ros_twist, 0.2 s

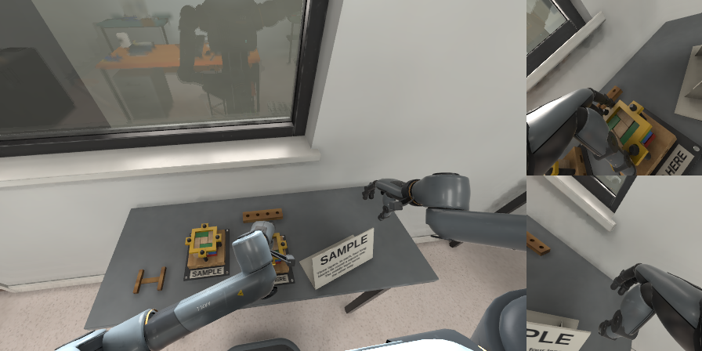R 448 -405 994, -1 1 -100, 100 -1 -1, 62, tips 16 8 123, 27 86 125, 6 86 125, -13 40 66. L 414 -61 887, -1 -2 -100, -96 28 1, 71, tips 17 13 122, 29 -104 124, 6 -44 72, -13 -40 64. Base. Camera 130 -11 1517, 68 -9 -72, -13 -99 0

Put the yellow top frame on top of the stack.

right_twist: {linear: {x: 0.000, y: 0.000, z: 0.000}, angular: {x: 0.00, y: 0.00, z: 0.00}}
right_gripper: {position: 0.062}
right_thumb: {thumb_x: 0.000, thumb_y: 0.000, thumb_z: 0.000}
right_index: {index_x: 0.000, index_y: 0.000, index_z: 0.000}
right_middle: {middle_x: 0.000, middle_y: 0.000, middle_z: 0.000}
right_ring: {ring_x: 0.000, ring_y: 0.000, ring_z: 0.000}
left_twist: {linear: {x: 0.000, y: 0.000, z: 0.000}, angular: {x: 0.00, y: 0.00, z: 0.00}}
left_gripper: {position: 0.071}
left_thumb: {thumb_x: 0.000, thumb_y: 0.000, thumb_z: 0.000}
left_index: {index_x: 0.000, index_y: 0.000, index_z: 0.000}
left_middle: {middle_x: 0.000, middle_y: 0.000, middle_z: 0.000}
left_ring: {ring_x: 0.001, ring_y: 0.000, ring_z: 0.005}
cmd_vel: {linear: {x: 0.000, y: 0.000}, angular: {z: 0.00}}
